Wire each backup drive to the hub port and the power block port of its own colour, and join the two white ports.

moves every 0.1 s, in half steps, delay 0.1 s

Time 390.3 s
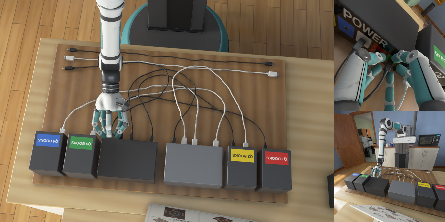C572 R450836341497553415405524518034t500474646i522493645m514519646r485521646l476491646e468709426

R501494522r501499500
R502488526
R502482528l500500501
R502478530l503500500
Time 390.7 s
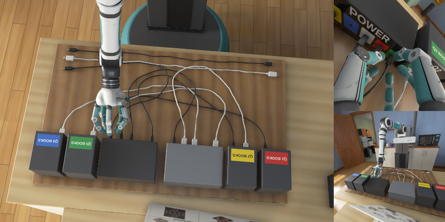C572 R450835345497553415405524518038t500473646i526492646m515521646r484522646l469492647e468706427

R502472530l505500499
R502466530500502500500
R499460535502508500500
R499458541502516500500
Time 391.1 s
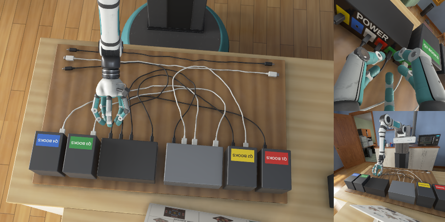C572 R451829352497553415405524519038t500473646i526492646m516521646r484522646l473491647e467699429

R495460542502526500500
R492468539504532499500l501500500
R488476537504536499500
R486484540504536499500
